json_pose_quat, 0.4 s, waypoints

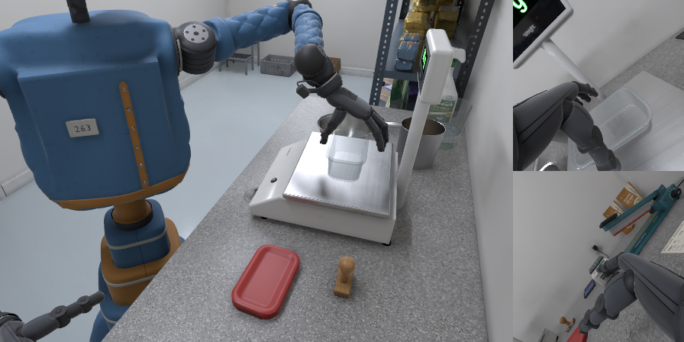R 615 -53 117, -4 100 1, 100 4 -1, 95, tips 17 -9 123, 29 101 125, 6 104 125, -18 103 121. L 366 541 166, 7 7 -100, -67 -74 -9, 96, tips 17 22 117, 30 -113 119, 6 -115 120, -19 -114 117. Camera 983 53 591, -78 30 -55, 37 93 -1
{"right": {"position": [0.615, -0.053, 0.117], "rotation": [0.515, -0.489, -0.505, -0.491], "gripper": 0.095, "thumb": [0.017, -0.009, 0.123], "index": [0.029, 0.101, 0.125], "middle": [0.006, 0.104, 0.125], "ring": [-0.018, 0.103, 0.121]}, "left": {"position": [0.366, 0.541, 0.166], "rotation": [0.042, -0.933, 0.357, -0.019], "gripper": 0.096, "thumb": [0.017, 0.022, 0.117], "index": [0.030, -0.113, 0.119], "middle": [0.006, -0.115, 0.120], "ring": [-0.019, -0.114, 0.117]}}

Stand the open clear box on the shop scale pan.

{"right": {"index": [0.029, 0.103, 0.125], "ring": [-0.018, 0.104, 0.121]}, "left": {"position": [0.355, 0.528, 0.232], "rotation": [0.042, -0.933, 0.358, -0.018], "index": [0.030, -0.115, 0.118], "middle": [0.006, -0.117, 0.120], "ring": [-0.019, -0.115, 0.116]}}
